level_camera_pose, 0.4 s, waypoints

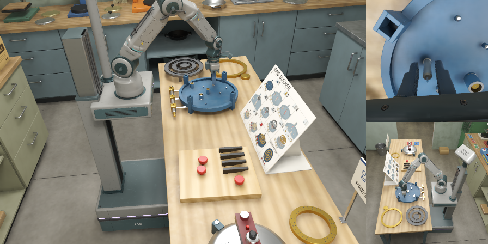R 128 848 1491, 0 100 0, 9 0 -100, 25. Base. Camera 922, -3 60 80, 100 5 0
R532712623500600500509500400025 B500500500

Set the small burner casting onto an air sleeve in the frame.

R529697625500600500510500400025
